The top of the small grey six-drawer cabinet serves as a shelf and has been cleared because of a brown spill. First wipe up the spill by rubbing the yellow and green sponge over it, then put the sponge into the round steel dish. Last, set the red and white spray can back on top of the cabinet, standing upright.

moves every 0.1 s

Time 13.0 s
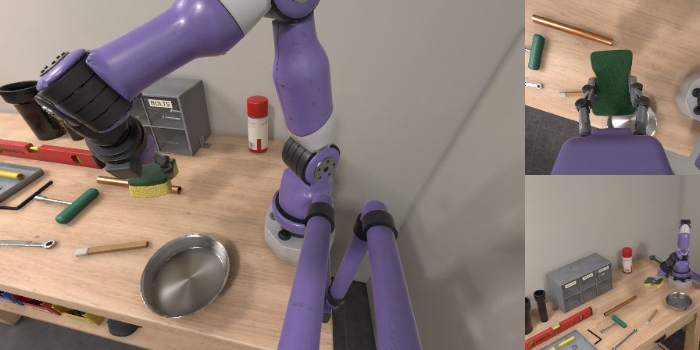C539 R447565332491586551599501516045

R526518453498510499500
R526518453499509499500
R524520455499509499500
R521523460498510500500
R517526467498510500500
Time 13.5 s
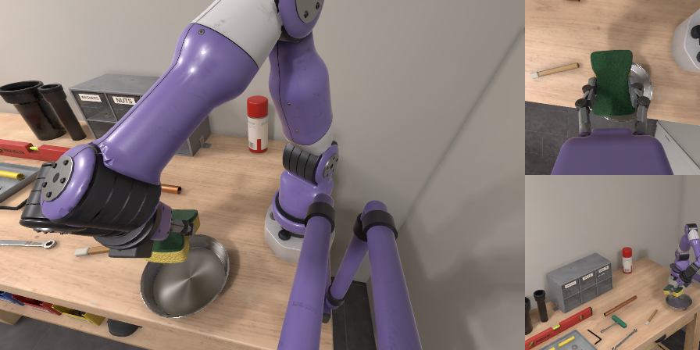C539 R460576308500586551600501498045

R512524477499508499500
R508518486499506499500
R504510493
R501503498499501500500
hold
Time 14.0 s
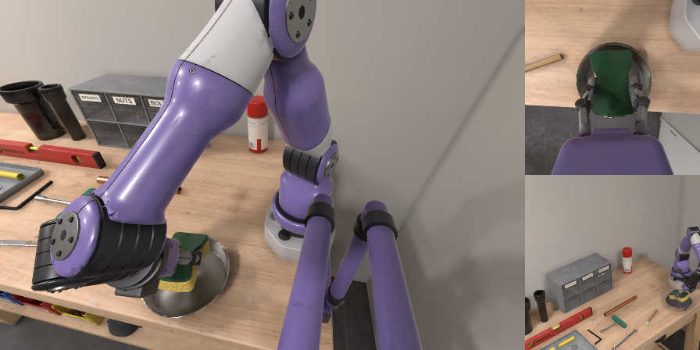C539 R464584301505586550599500489045

R500500500
R500501500
R500508499
R500515499
R500518500
